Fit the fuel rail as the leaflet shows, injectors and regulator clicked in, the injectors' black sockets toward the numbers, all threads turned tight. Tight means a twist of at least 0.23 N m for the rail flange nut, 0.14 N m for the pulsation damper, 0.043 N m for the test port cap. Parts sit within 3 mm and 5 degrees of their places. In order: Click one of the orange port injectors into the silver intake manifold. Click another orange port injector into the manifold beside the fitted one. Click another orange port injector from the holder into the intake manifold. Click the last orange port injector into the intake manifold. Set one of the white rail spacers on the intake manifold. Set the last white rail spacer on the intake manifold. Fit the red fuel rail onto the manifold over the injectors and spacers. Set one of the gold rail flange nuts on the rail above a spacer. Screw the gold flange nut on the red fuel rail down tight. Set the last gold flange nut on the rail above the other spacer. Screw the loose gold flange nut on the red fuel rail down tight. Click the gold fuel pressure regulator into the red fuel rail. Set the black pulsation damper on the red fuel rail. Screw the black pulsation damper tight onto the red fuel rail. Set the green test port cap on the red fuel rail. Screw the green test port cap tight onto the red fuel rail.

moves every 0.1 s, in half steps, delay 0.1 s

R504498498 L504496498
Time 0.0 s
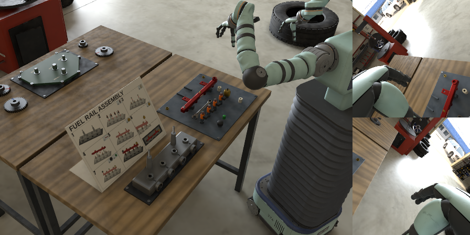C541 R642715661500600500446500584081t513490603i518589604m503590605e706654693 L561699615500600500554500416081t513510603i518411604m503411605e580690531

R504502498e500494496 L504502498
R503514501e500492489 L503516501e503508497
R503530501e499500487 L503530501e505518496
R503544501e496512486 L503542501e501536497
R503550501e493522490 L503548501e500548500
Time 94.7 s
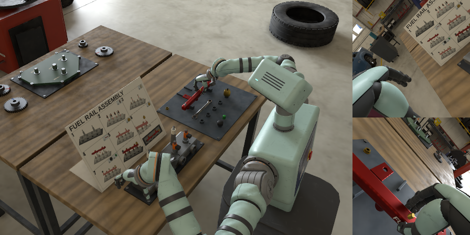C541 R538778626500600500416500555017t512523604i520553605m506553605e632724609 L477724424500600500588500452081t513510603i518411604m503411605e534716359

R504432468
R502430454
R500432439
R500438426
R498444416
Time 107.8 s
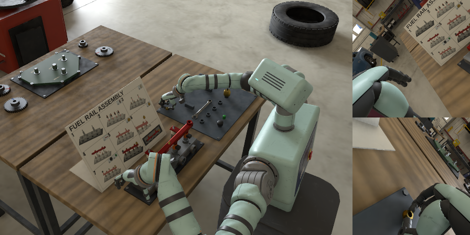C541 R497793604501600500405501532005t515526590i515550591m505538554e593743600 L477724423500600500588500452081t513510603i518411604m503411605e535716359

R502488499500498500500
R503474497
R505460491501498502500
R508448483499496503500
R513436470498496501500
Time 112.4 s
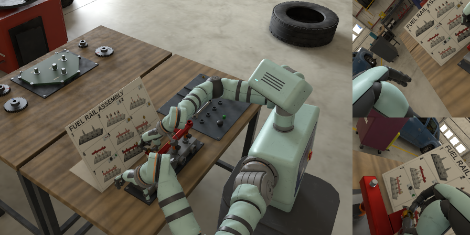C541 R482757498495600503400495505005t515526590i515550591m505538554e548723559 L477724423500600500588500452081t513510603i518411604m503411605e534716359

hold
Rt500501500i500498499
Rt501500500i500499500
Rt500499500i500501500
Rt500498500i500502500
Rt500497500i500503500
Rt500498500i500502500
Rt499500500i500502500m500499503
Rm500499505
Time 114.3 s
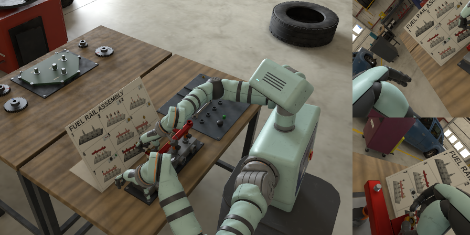C541 R482757495495600502400495498009t514523591i515554592m505537563e548724557 L478724423500600500588500452081t513510603i518411604m503411605e534716359

R522496530500492500500t500501500
R502496534500492500500t500499501
R482496529500490500500t500499500
R475496509500490500500i501495499
R478498484500492500500i500498500
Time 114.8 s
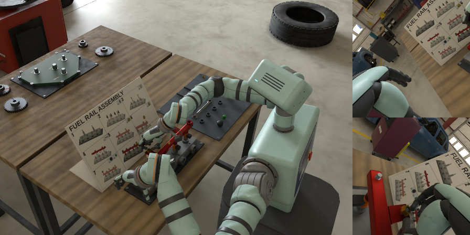C541 R483757500495600502401495489008t515525591i514555592m505537563e550725564 L477724423500600500588500452081t513510603i518411604m503411605e534716359

R493498468500492500500i500500499
R513498466501490502500i500501500
R526500475498490501500t504502499
R531500495500490500500t505503499
R524498520500492500500t503501500
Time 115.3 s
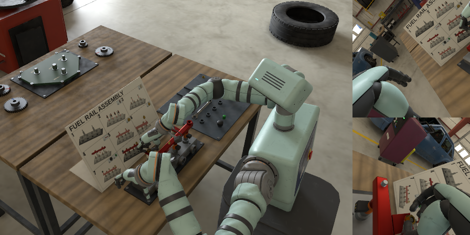C541 R483757495494600501402495480008t513524591i515554592m505537563e549726561 L478724423500600500588500452081t513510603i518411604m503411605e534716359

R507496536500492500500t502500500
R487496536500490500500t500499500
R474498525500492500500i499496499
R477496497498492501500i500496499
R488494472500490500500i500499499
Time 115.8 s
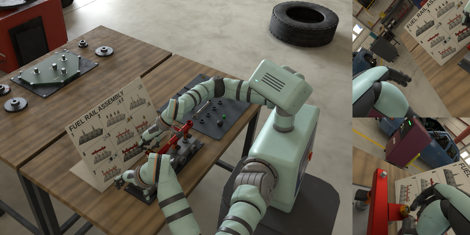C541 R482757500494600501404495471008t515525590i515555592m505537563e551727565 L477724423500600500588500452081t513510603i518411604m503411605e534716359

R506496465500490500500
R525498472500492500500t502502500i500501500
R534500487498492501500t505503499
R528500514501490502500t504503499
R511498530500490500500t502501499
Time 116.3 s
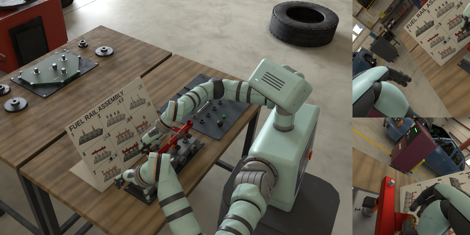C541 R484757495494600500407495463008t514525591i515554591m505537563e551728564 L477724423500600500588500452081t513510603i518411604m503411605e534716359

R493496534500490500500t501500500
R476498530500492500500t500499500
R473498507497492499500i500495499
R481496482500492500500i500498499
R501496467501492502500i500499500
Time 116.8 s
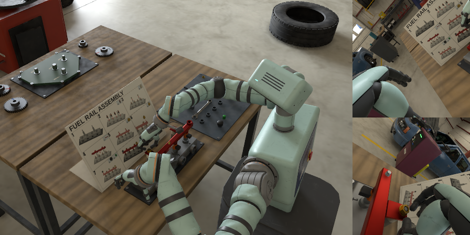C541 R481758500495600499411495454008t515525590i515554592m505537563e552729566 L477724424500600500588500452081t513510603i518411604m503411605e534716359

R520496470501490502500
R535498480500490500500
R533500501500492500500t505502499
R518500527500492500500
R499498533500490500500
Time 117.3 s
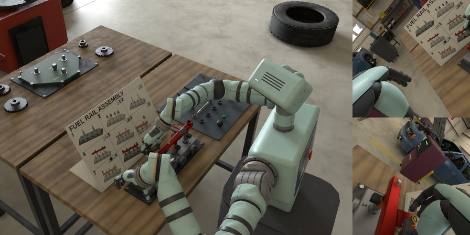C541 R485758495494600499415495447008t514524590i515553592m505537563e552729566 L477724423500600500588500452081t513510603i518411604m503411605e535716359

R479496531500490500500
R468498521500492500500
R475498493498492501500i500496498
R493496475500492500500i500499499
R516494467500492500500
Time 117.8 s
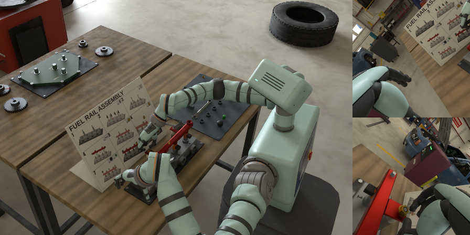C541 R480758499494600498421494439007t515525590i515554592m505537563e552730565 L477724424500600500588500452081t513510603i518411604m503411605e534716359

R532496478501490502500
R539498494500490500500t504502500
R524500516500492500500t504502499
R504498533500490500500t501500500
R485498531500490500500
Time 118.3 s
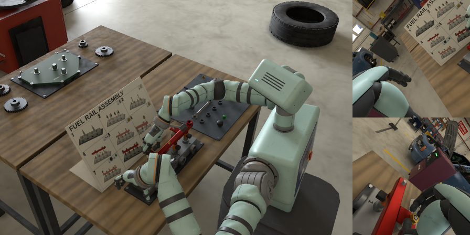C541 R485758496494600498426495432007t515525590i515553591m505537563e553731567 L478724423500600500588500452081t513510603i518411604m503411605e535716359

R468498522500492500500i499499500
R470498515500494500500
R485498506i500497499
Ri500499500
hold
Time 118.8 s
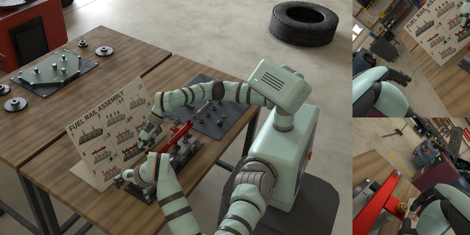C541 R480758500495600498432495427008t515525590i515554592m505537563e552731565 L477724424500600500588500452081t513510603i518411604m503411605e534716359

hold
hold
R500498485
R502496469
R516496471
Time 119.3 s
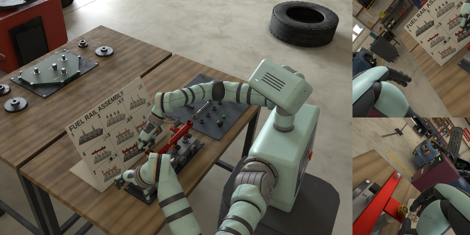C541 R480758498495600498432495427008t515525590i515554592m505537563e551731564 L477724423500600500588500452081t513510603i518411604m503411605e534716359

R531498480
R534500494t504503499
R526500515t504503499
R506498530t501501500
R487496530
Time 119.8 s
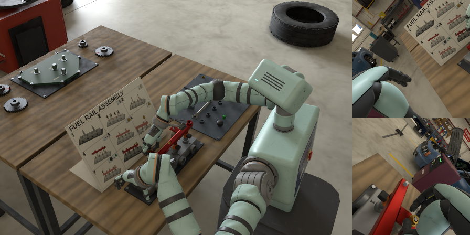C541 R485758496494600498432495427007t515525590i515554592m505537563e553731566 L477724423500600500588500452081t513510603i518411604m503411605e535716359

R471496519
R467498505
R484496483i500497499
R504494468i500499500
R525494472
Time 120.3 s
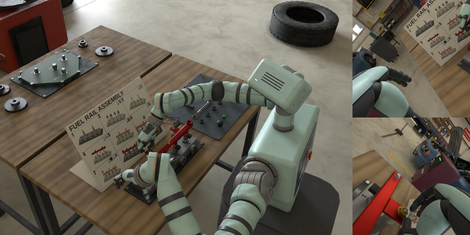C541 R479758498495600498432495427008t515525591i515554592m505537563e551731563 L477724424500600500588500452081t513510603i518411604m503411605e534716359

R538498481
R531498502
R517498523
R496498532
R481498528
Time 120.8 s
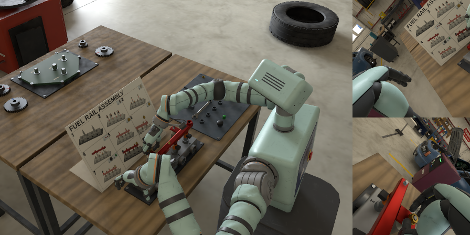C541 R485758497494600498432495427008t515525591i515554592m505537563e553731567 L478724423500600500588500452081t513510603i518411604m503411605e535716359

R470498515500502500500i500498499
R473498494
R493496475
R512494468
R529496476
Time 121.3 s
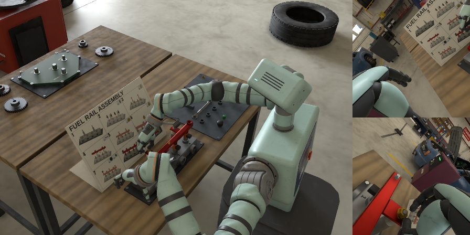C541 R479758497495600498431495428009t513524591i515554592m505537563e551731563 L477724424500600500588500452081t513510603i518411604m503411605e534716359

R539498490t504503499
R528498510t505503498
R510498528
R489498531t501500500
R474498525
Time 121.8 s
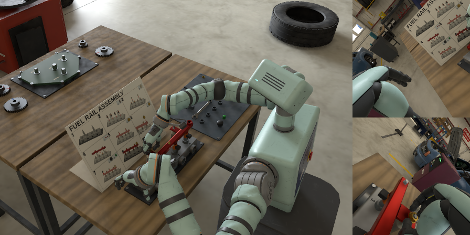C541 R485758497494600498432494427008t515525590i515554592m505537563e553731567 L478724423500600500588500452081t513510603i518411604m503411605e535716359

R469498509
R480496485
R501496471
R520496470
R535496480t503502499
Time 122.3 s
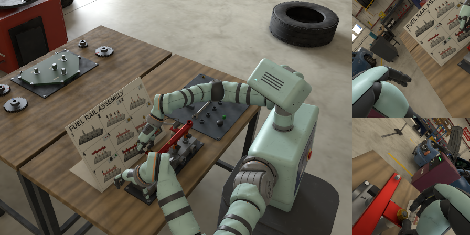C541 R479758497495600498431495428009t512523591i515554592m505537563e551730563 L477724424500600500588500452081t513510603i518411604m503411605e534716359

R540498496t505503499
R521500517t505503498
R501500532t502501500
R483498527t501500500
R469496520
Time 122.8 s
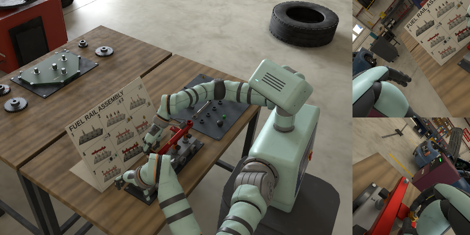C541 R485758497495600497432494427008t515526590i515555592m505537563e553732567 L478724422500600500588500452081t513510603i518411604m503411605e535716359

R472496501
R486496478
R509496470
R527496473
R536498489
